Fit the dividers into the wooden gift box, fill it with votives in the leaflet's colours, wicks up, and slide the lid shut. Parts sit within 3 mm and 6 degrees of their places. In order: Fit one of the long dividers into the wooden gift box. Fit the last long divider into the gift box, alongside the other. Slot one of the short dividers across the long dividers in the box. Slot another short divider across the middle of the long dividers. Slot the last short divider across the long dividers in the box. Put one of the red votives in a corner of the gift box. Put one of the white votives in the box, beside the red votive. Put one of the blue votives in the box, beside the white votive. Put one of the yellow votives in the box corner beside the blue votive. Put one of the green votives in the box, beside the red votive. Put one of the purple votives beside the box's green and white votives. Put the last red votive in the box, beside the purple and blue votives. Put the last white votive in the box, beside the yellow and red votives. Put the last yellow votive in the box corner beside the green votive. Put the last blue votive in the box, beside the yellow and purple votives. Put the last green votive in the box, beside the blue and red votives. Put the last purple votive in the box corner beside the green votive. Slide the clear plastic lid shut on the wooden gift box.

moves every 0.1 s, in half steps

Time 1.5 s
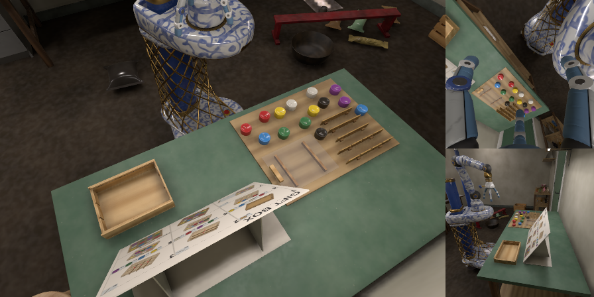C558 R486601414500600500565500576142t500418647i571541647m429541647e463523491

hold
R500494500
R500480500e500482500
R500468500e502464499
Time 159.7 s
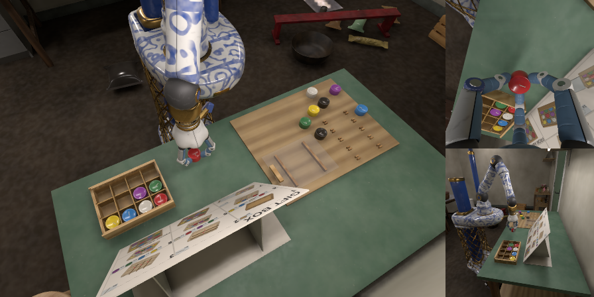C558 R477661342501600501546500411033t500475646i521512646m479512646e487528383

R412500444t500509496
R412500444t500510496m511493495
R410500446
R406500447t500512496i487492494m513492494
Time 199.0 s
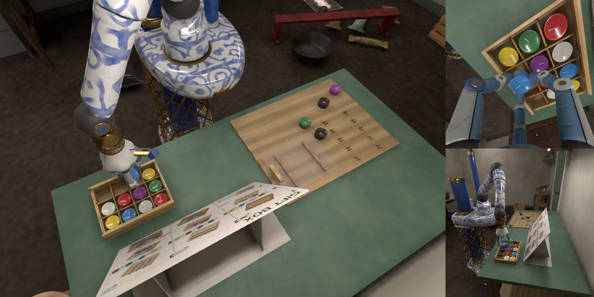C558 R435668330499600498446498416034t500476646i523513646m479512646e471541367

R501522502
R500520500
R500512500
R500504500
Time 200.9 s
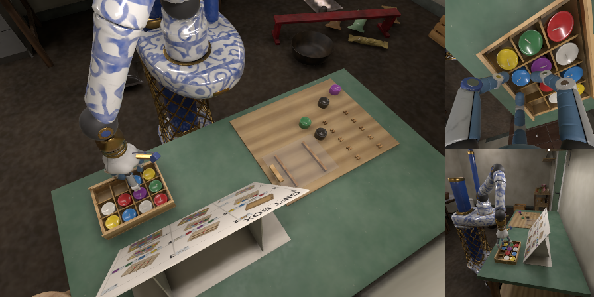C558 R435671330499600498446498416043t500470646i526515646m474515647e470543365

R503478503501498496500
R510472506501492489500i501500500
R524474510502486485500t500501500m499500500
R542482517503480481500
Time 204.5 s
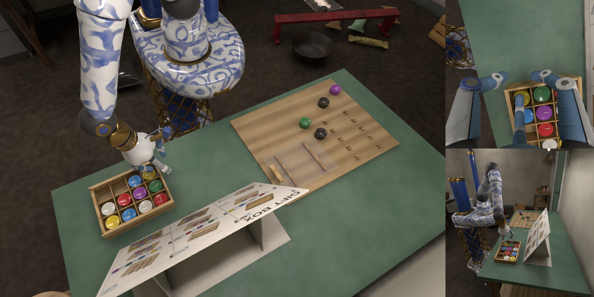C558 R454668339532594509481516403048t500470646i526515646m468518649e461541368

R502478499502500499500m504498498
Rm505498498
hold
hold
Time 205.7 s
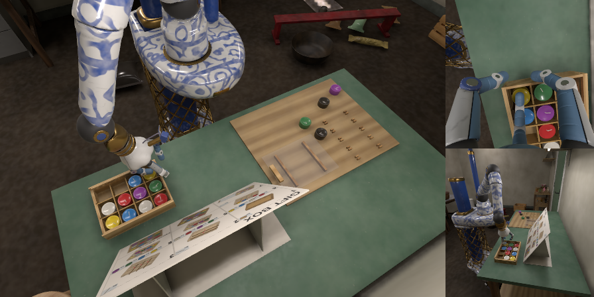C558 R452672338532594510480517403043t500470646i526515646m476514645e460544365

R507502504
R505502505m497502502
R505502503m496502502
R505502503
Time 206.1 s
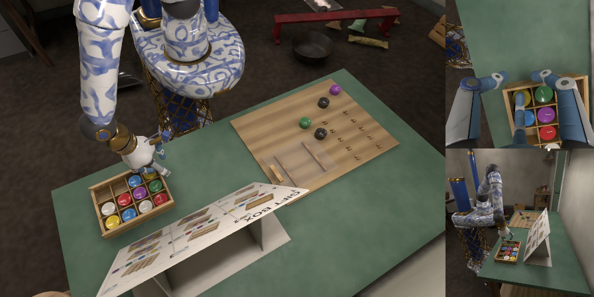C558 R453672339532594510480517403043t500470646i526515646m476514646e460543366

R505502503m495502502
R503502503
R503502503m494502502
hold
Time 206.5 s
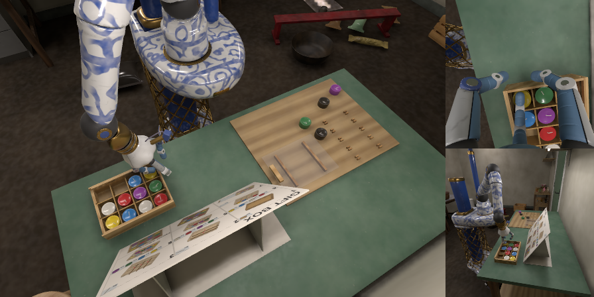C558 R454672339532594510480517403043t500470646i526515646m476515646e460543366

Rm493502503
R502502501
R502494501m493503503
R501486502m492503502
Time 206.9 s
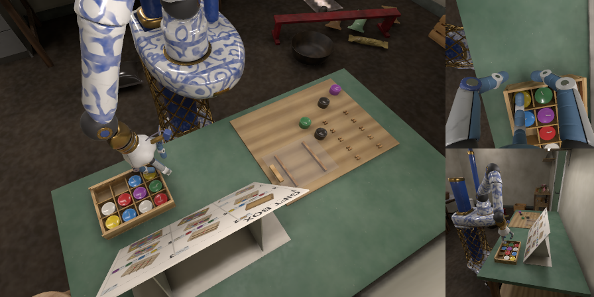C558 R454671339532594510480517403046t500470646i526515646m472516648e461542366

R501476502m494502501
R501470502m501499499
R502478499m504498498
Rm505498498
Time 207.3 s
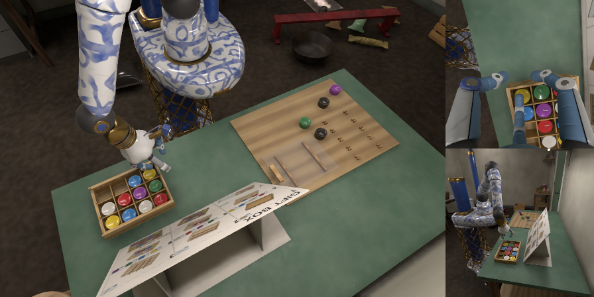C558 R454666340532594510480517403046t500470646i526515646m471516647e462539369

hold
hold
R510494506498498501500t500497500i503502500m499501500
R524488510499496502500m498501500
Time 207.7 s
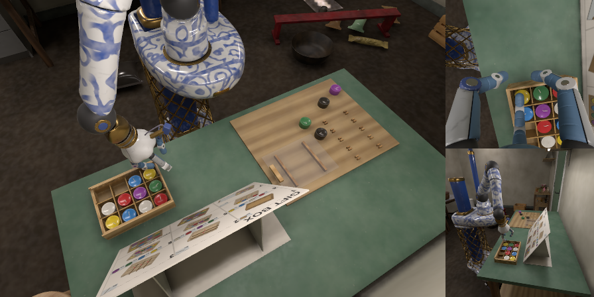C558 R455665340532594510481516403047t500469646i527516646m472516646e462538370

R544486515497494505500
R562488520496494507500
R583490529496494507500
R601492534498492507500
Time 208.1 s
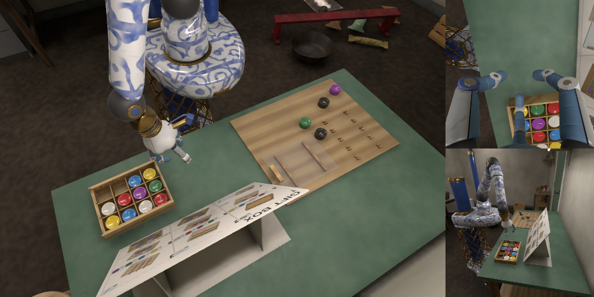C558 R470663346527596508485513402051t500467646i529517647m471517646e470532375

R608494537498492507500
R608494537497492505500
R608494538497492505500
R608496538498492507500
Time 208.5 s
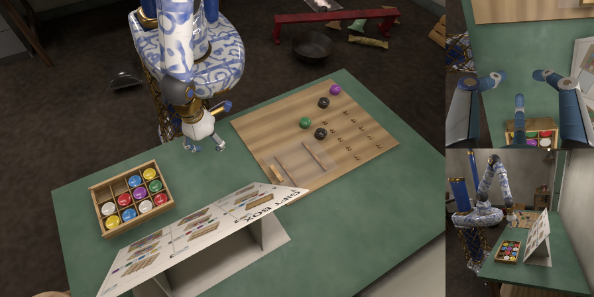C558 R493662354521597508491510401051t500467646i529517647m471517646e481527383

R608498538498492507500
R608498538495492505500e566494536
R608498538495492505500
R608498537497492505500
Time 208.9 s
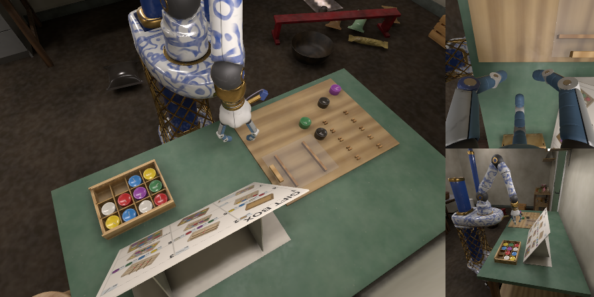C558 R516662363515599506496507400051t500467646i529517647m471517646e496526391

R608498537497492505500
R608498537495492505500
R610500538495492505500
R608500538498492507500
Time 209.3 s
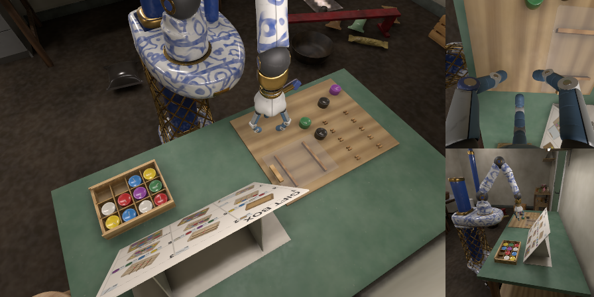C558 R539662371510599504502504400051t500467646i529517647m471517646e510527401

R608500537498492507500
R606502537495492505500
R599504537495492505500
R590504533495492505500
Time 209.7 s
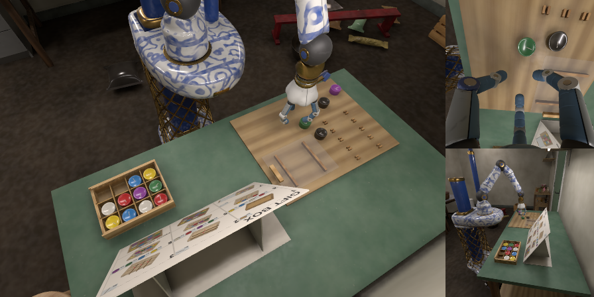C558 R560663380504600502507502400051t500467646i529517647m471517646e524533412

R573506525495494505500
R555508520497494505500
R534506511497494503500
R518506505499496502500
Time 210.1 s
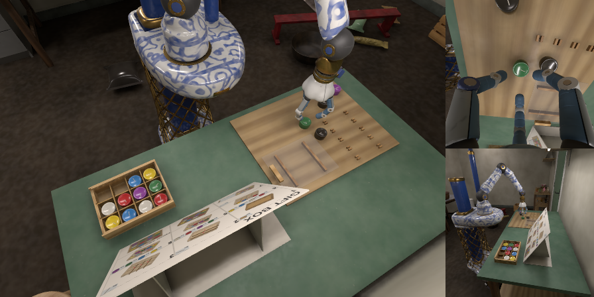C558 R571664383500600500512500401051t500467646i529517647m471517646e532538418

hold
hold
hold
hold
hold
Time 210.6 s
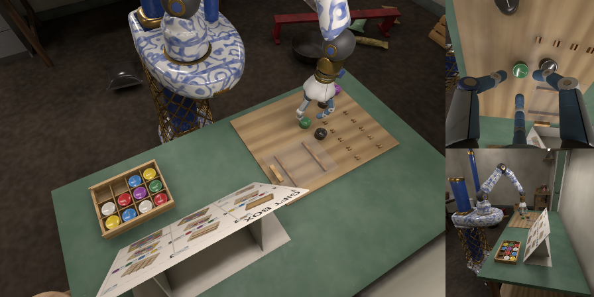C558 R571665384500600500512500401051t500467646i529517647m471517646e533539419

R502520499
R504540499
R503548497
R501546498
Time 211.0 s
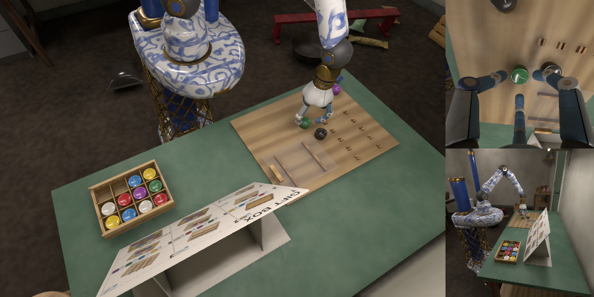C558 R572671383500600500512500401051t500467646i529517647m471517646e536543417

R500534500
R500522500
hold
hold
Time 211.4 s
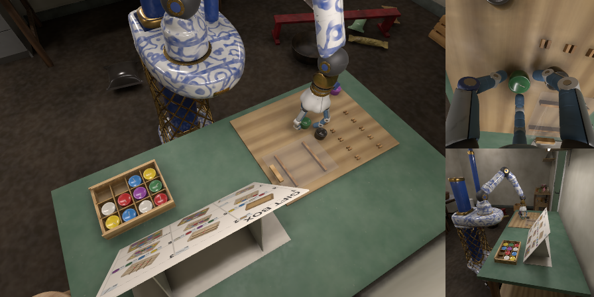C558 R572677383500600500512500401051t500467646i529517647m471517646e538546415

hold
R498500501t500502500i498499500m502499500
Rt500504500i496498500m504498500
hold
Rt500504500i496498500m504498500
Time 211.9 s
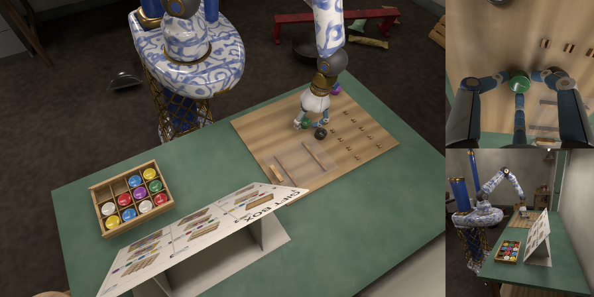C558 R572677383500600500512500401043t500471646i526515646m474515646e538546415

Rt500504500i496498500m504498500
Rt500504500i496498500m504498500
Ri496498499m504498499
Rt500511496i485491494m515492494
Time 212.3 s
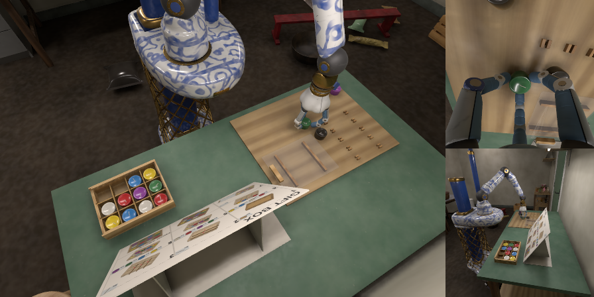C558 R572677383500600500512500401036t500474646i523513646m478513646e538546415

Rt500517493i478487489m521488489
Rt500515493i481489490m519489490
R500498500t500513495i483491492m516490492e502500508
R500486500t500511496i485492493m515491493
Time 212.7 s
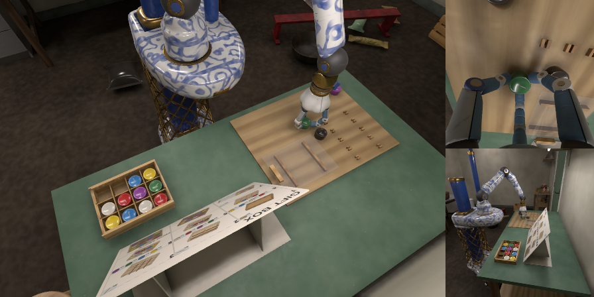C558 R572677383500600500512500401032t500476646i521512646m479512646e538546415

R498474499m514492493
R484462494500502500500i486492494m514492494
R468456488500506500500t500511496
R440460479500510500500t500510496i487493494m513493494
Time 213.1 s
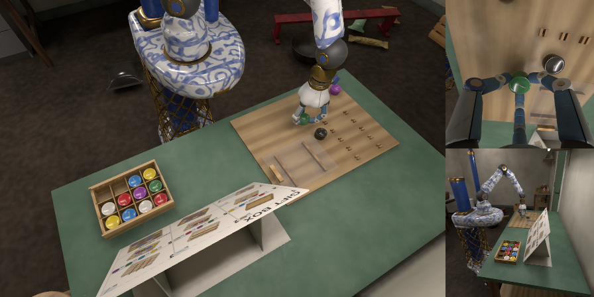C558 R567668381500600500509500400033t500475646i521512646m479512646e534541417

R416470467500512500500t500511496i486492494m514492494
R402480463500512500500i486492493
R400486461501512502500t500511495m514492493
R401490463501512502500
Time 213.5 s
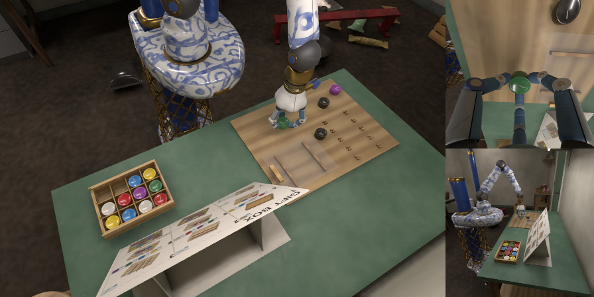C558 R546664373501600500500500400033t500475646i521512646m479512646e524533411

R398492462501512502500
R398492462500512500500
R398494462500512500500t500513495i483491492m517490492
R398496462501512502500t500514494i482490491m518490491
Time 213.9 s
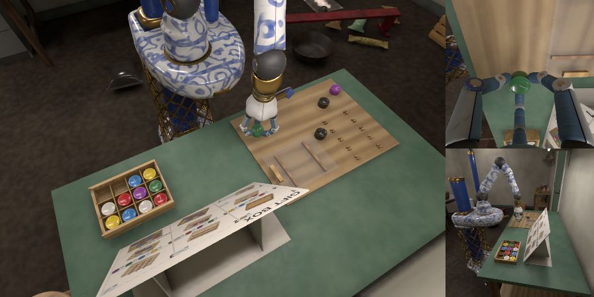C558 R525663365501600500491500400032t500475646i521512646m479512646e513528402

R398496462501514502500
R398496462501514502500
R398496462501512502500
R400498461501512502500e460500468
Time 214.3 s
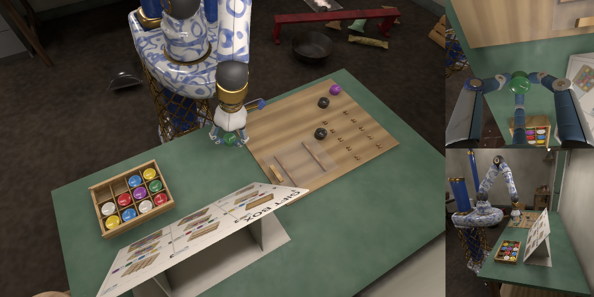C558 R503662356501600500482500402032t500476645i521512646m479512646e502526394

R398498462501512502500e460504468
R398498462500512500500e457504466
R398500462498512501500e455506467
R399500464499512502500e455510467
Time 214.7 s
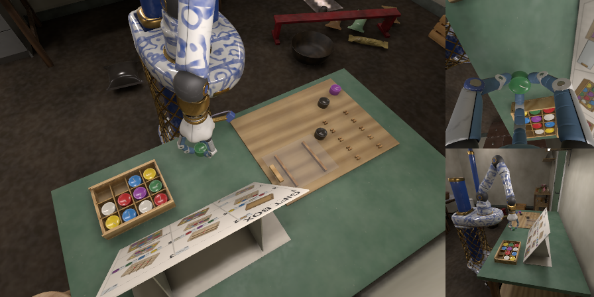C558 R481662347501600500473500404032t500476645i521512646m479512646e493527386

R399500464501512502500
R398500462501514502500
R398500462499514502500
R398500462498512501500
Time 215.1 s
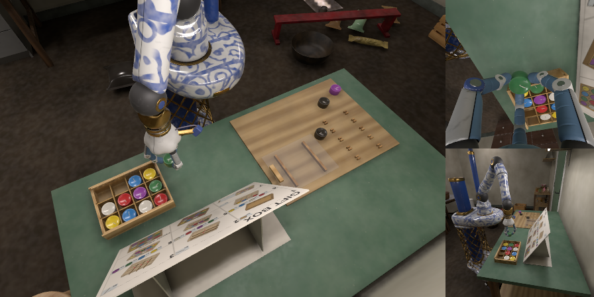C558 R460662339500600500464500407032t500476645i521512646m479512646e483531379

R401500463500512500500
R398502462501512502500
R401504463499512502500
R407506465498512501500
